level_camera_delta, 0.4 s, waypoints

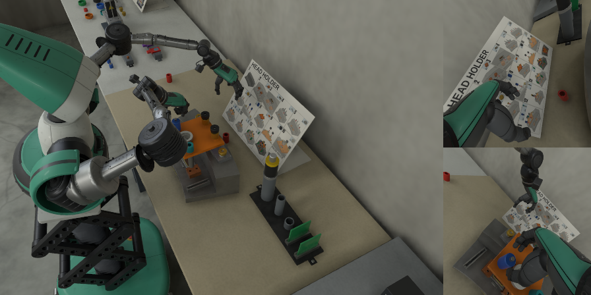R -179 924 1002, 1 100 0, 74 -1 68, 43, tips 15 18 124, 24 76 125, 6 76 126, -10 40 65, -22 39 59. L 20 995 1213, 0 100 0, -94 0 33, 68, tips 15 -5 124, 24 -89 126, 6 -88 126, -10 -40 66, -21 -38 59. Base. Camera 1168, 0 74 67, 100 1 0

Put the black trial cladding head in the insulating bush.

R544472476500501501522t500489500i500512500m500512500r500500500l500500500 L500500500501501501501t500500500i500499500m500500499r500500499l500500500 B500500500
